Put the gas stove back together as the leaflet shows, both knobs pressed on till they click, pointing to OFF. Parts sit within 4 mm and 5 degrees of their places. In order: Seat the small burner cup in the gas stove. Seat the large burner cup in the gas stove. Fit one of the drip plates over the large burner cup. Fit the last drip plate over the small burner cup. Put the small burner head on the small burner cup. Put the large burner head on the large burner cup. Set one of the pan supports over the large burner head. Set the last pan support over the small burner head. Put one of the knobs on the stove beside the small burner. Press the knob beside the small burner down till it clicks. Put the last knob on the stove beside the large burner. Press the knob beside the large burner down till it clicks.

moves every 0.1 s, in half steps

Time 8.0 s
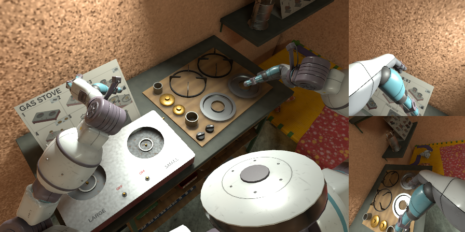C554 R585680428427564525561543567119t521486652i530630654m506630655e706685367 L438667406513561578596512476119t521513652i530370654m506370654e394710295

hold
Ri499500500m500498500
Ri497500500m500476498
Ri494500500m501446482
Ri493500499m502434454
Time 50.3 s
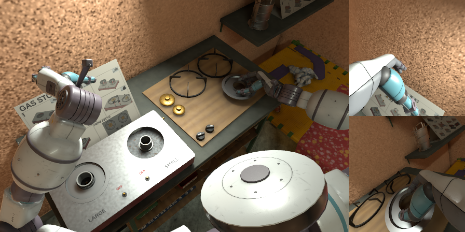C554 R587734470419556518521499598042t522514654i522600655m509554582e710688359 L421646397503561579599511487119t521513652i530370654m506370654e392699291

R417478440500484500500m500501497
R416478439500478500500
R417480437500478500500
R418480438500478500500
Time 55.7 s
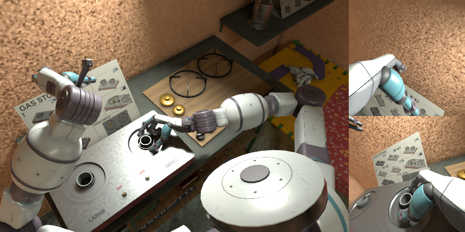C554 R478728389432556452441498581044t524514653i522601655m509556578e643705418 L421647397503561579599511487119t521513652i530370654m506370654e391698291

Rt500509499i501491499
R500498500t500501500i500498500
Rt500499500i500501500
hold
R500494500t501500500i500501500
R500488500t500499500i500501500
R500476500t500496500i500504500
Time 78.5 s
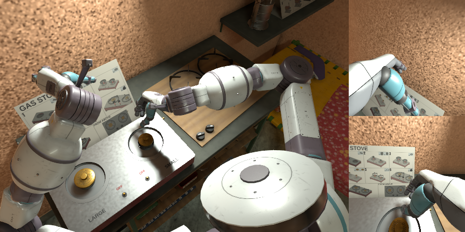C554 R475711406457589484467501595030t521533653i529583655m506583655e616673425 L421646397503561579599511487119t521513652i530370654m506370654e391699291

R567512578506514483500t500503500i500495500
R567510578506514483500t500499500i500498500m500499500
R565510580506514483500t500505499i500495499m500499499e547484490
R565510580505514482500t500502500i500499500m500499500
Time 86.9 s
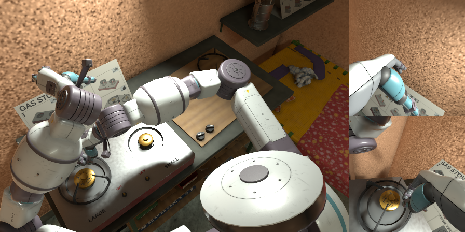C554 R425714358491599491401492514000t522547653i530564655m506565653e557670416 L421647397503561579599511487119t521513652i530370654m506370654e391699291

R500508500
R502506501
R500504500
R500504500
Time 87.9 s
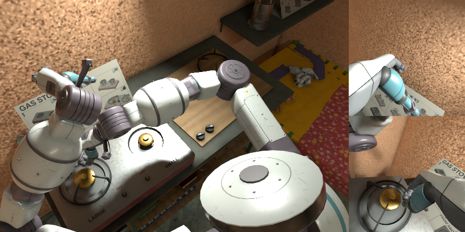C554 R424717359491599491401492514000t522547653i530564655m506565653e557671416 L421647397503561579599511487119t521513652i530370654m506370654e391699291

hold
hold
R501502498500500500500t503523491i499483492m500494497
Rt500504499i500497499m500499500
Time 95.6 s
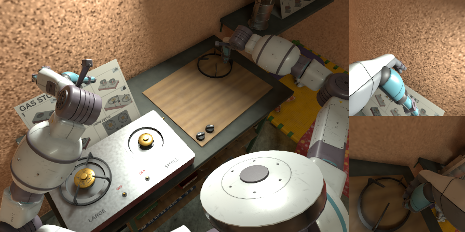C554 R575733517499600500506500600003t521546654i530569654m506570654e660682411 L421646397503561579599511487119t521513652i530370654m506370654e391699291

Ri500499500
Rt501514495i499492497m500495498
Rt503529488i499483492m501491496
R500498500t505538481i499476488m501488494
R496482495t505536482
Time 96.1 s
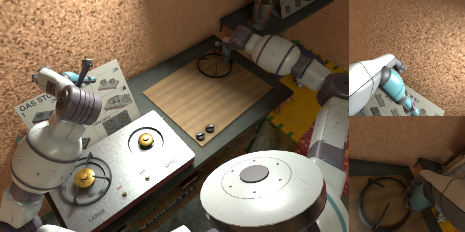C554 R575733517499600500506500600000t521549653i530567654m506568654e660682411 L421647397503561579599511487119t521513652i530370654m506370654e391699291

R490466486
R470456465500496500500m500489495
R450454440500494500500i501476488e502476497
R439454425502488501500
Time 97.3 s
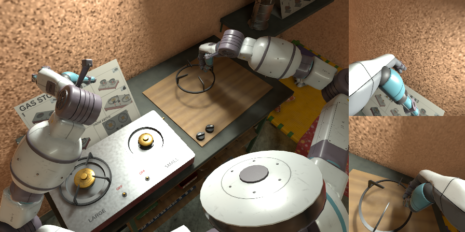C554 R541711475497600501460498591000t521550652i531567654m505568653e661674410 L421646397503561579599511487119t521513652i530370654m506370654e391698291

R435468420497464505500e487490506
R435470420498464503500e483492508
R433468419498464503500e476490511
R433470419497466505500e476490511
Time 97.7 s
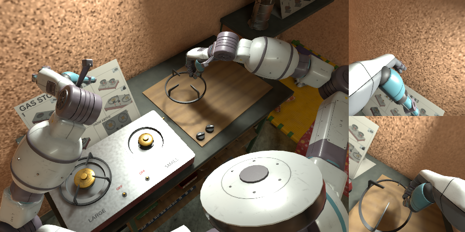C554 R527705458495600500437497578000t521550652i531567654m505568653e657672412 L421647397503561579599511487119t521513652i530370654m506370654e391698291

R432468421497466505500e470492514
R432470421497464505500e464490515
R433472419495464504500e461490516
R433472419496464502500e456488517
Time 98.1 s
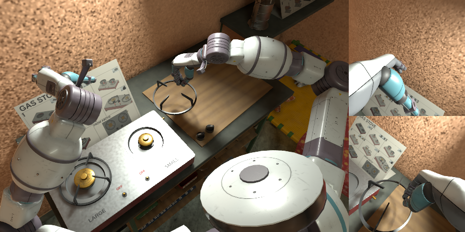C554 R512699441494600497419497559000t521550652i531567654m505568653e649669415 L421646397503561579599511487119t521513652i530370654m506370654e391698291

R433474419496464502500e450490518
R431476418497464505500e448496519
R431484418495466504500e445500519
R431492418496466502500e438500520
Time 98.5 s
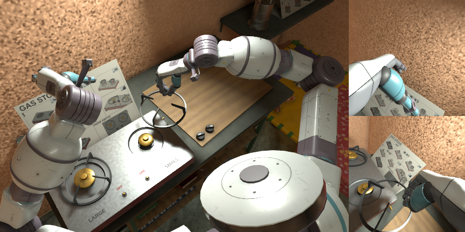C554 R497695423494600494407496535000t521550652i531567654m505568654e637667419 L421646397503561579599511487119t521513652i530370654m506370654e391698291

R430498420496466502500e436502519
R432512421496468502500e434508517
R437530427496474502500e440516516
R450552440496482502500e449526513
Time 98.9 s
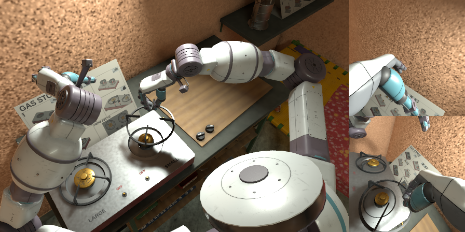C554 R484696407494600492401496515000t521550652i531567654m505568654e623668423 L421647397503561579599511487119t521513652i530370654m506370654e391698291

R467568458496490502500e470532509
R485564479
R497546493499498502500
R500522500
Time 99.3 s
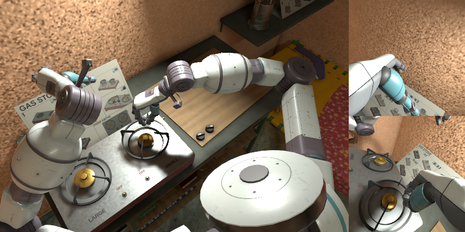C554 R478711400494599491400495508000t521550652i531567654m505568654e619674424 L421647397503561579599511487119t521513652i530370654m506370654e391698291

hold
hold
R500498500497500501500
Rt505534483i498475487
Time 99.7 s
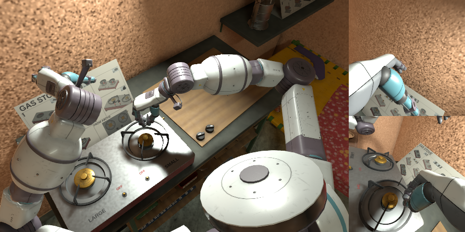C554 R478712400494599491400495507000t521550652i531567654m505568654e619675424 L421647397503561579599511487119t521513652i530370654m506370654e391698291

R502498501497502501500
R503500499497506501500
R504506498496510502500
R504508498498508503500
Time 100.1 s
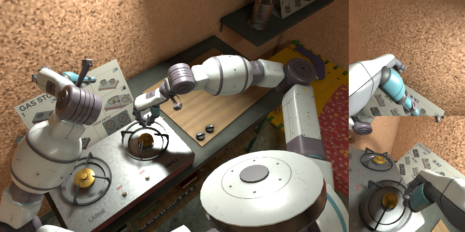C554 R478713400493599489401494512000t521550652i530567654m505568653e620676424 L421647397503561579599511487119t521513652i530370654m506370654e391698291

R503510499
R502510501
R500510500
R501508498
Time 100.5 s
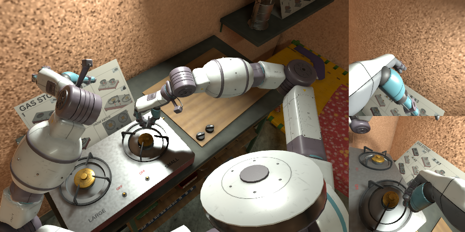C554 R479715400492599490401493513000t521550652i530567654m505568654e621677424 L421647397503561579599511487119t521513652i530370654m506370654e391698291

R501506498
R500504500
R500504500
R500504500
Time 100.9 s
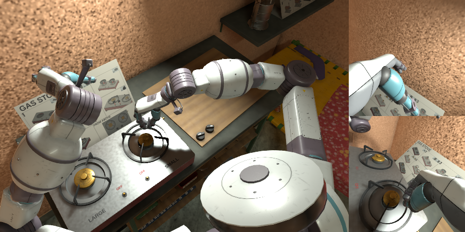C554 R479717399492599490401493513000t521550652i530567654m505568653e621678424 L421646397503561579599511487119t521513652i530370654m506370654e391698291

R500498500
hold
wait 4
R500500500t504528488i499479491m501491496
R500502500t501511496i499492497m500496498
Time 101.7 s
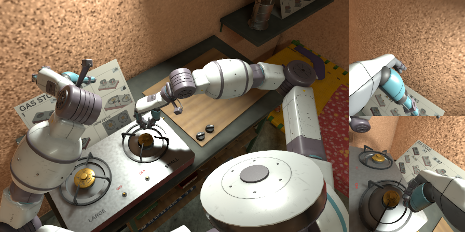C554 R479717399492599490401493513000t522550652i532567654m505568653e621678424 L421647397503561579599511487119t521513652i530370654m506370654e391698291

Rt499500500i499500500m500501500
Rt499500500i497501500
Rt500500499m500501500
Rt500500499i500501499
R500496500t500498499i500502499m500502499
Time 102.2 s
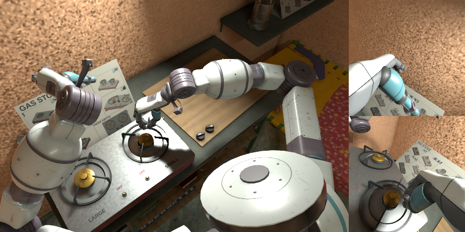C554 R479717399492599489401493513002t521547652i530570654m505570654e621678424 L421647397503561579599511487119t521513652i530370654m506370654e391698291

R500486500t500493500i500507499m500507500
R500470500t500488500i499511500m500511500
R503458499t500487501i500512501m500512501
R518446502501502498500t500488501i500511501m501511501
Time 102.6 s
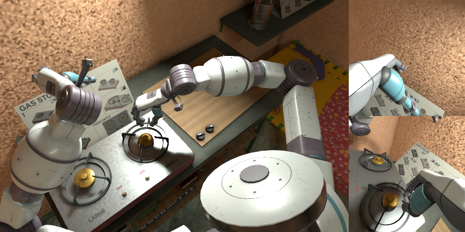C554 R479711399492599489401493513024t521536652i530580654m505580654e621676424 L421647397503561579599511487119t521513652i530370654m506370654e391698291

R537446505503504499500t500489501i500510501m501511501
R567472507504504498500t500489500i500511500m500511500e562478485
R591506510505506496500t500490500i500510500m500510500
R600530511505506496500t500493500m500506500
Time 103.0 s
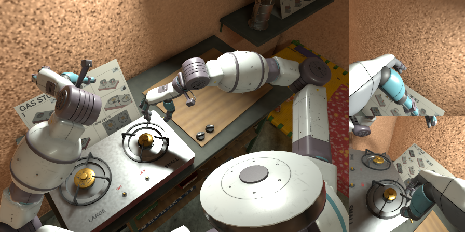C554 R492705401493599493402494517050t521523653i530594655m506594654e633673421 L421647396503561579599511487119t521513652i530370654m506370654e391699291

R595544511505506496500
R591552510504506493500e590522470
R589554509504506493500e589518464
R587556508506506494500
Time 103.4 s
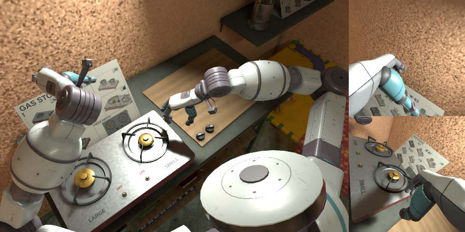C554 R510714403495600496402496521057t521520653i530596655m506597654e654678414 L421647397503561579599511487119t521513652i530370654m506370654e391698291

R586558507506506494500
R582558509503504495500
R575554510502504497500
R556542505
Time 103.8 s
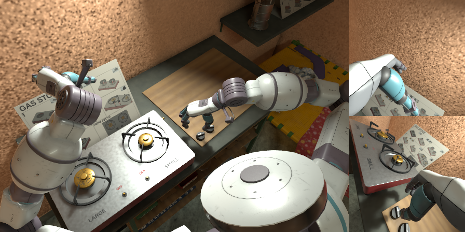C554 R531728406498600500403498525057t521520653i530596655m506597654e671684404 L421647397503561579599511487119t521513652i530370654m506370654e391698290

R537528502
R518514502
hold
hold
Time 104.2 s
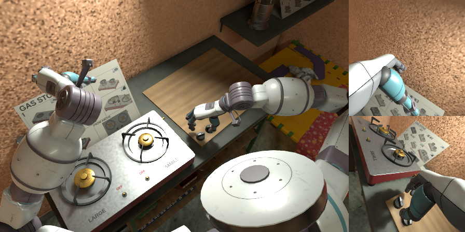C554 R536732406499600501403499525057t521520653i530596655m506597654e677686400 L421646397503561579599511487119t521513652i530370654m506370654e391698290

hold
R499508497t500504500i500498500m500498500e497494501
R500520493t500507500i500495500m500495500
R498532489499498497500i500495500
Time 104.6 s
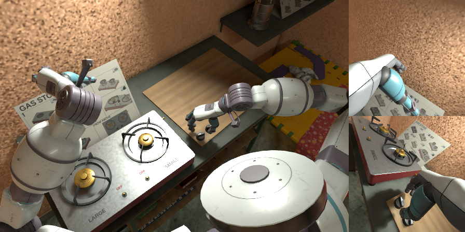C554 R536734405499600501403499525051t521523653i530594655m506595654e676686401 L421646397503561579599511487119t521513652i530370654m506370654e391698291

R497540486t500505500i500495500m500495500
R498536489t500504500i500495500m500495500
R498524492i500495500m500495500
R499512494t500503500i500495500m500495500
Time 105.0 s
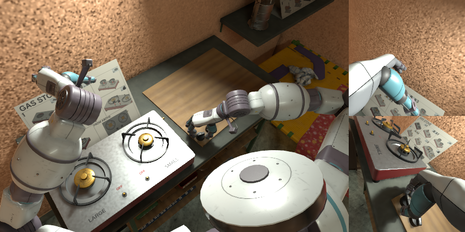C554 R535742403500600500403500524039t521528653i530588655m506588654e675689401 L421647397503561579599511487119t521513652i530370654m506370654e391698291

Rt500504500i500495500m500495500
Rt500504500i500495500m500495500
Rt500504500i500494500m500495500
Rt500499500i500494500m500501500
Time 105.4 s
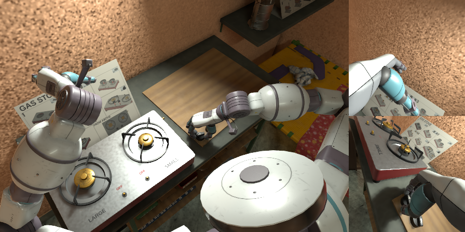C554 R535742403500600500403500524032t521531654i530584655m506583655e675689401 L421647397503561579599511487119t521513652i530370654m506370654e391698291

Rt500503499i500498499m500499499
Rt501507498i500497498m500498499
Rt501508498
R503498499
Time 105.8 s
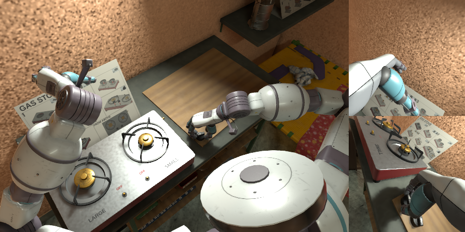C554 R535742403500600500403500524031t522532653i530583654m506583654e675689401 L421647397503561579599511487119t521513652i530370654m506370654e391698291

R500482500t500506499
R498462499
R495434497500504500500e492470505
R491414492500508500500e487462509
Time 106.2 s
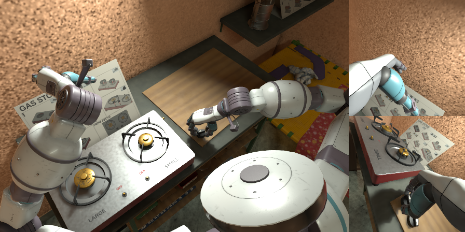C554 R535734402500600500403500526031t521532653i530583654m506584655e675686402 L421647397503561579599511487119t521513652i530370654m506370654e391698291

R482404484500516500500e475458517
R474406474501526498500e457450527
R465412466501532498500e441442533
R456418460500536500500e424436537
